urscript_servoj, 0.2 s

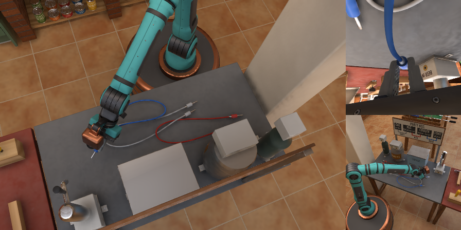R joints 64 3 110 -6 27 5, 376 -677 81, 23 -60 -76, 91 41 -5, 15. Camera 723 -667 1161, -25 26 -93, 59 80 7
servoj([1.1202, 0.0580, 1.9214, -0.1132, 0.4629, 0.0898])
rq_move(219)

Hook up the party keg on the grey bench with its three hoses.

servoj([1.1834, 0.1210, 1.8200, 0.2368, 0.6016, -0.4331])
rq_move(255)
